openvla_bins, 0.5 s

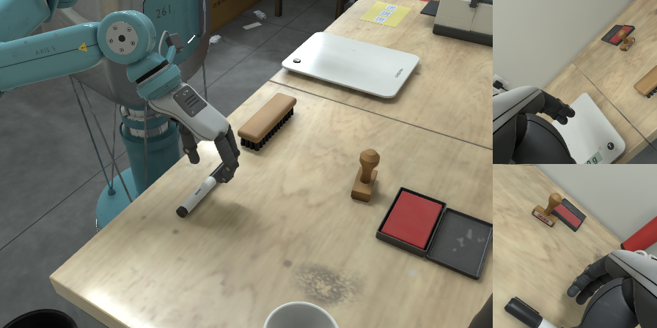R -56 0 725, 4 72 69, 82 37 -44, 44, tips 15 16 124, 21 75 125, 4 75 125. L 36 -399 941, 1 75 66, -85 -34 41, 96, tips 15 12 123, 21 -106 124, 4 -106 125. Camera 536, -1 -75 -66

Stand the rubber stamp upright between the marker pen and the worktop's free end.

206 108 110 125 163 164 170 128 127 128 128 132 128 128 132 128 128 128 128 128 128 128 255 128 128 128 128 128 128 128 128 128
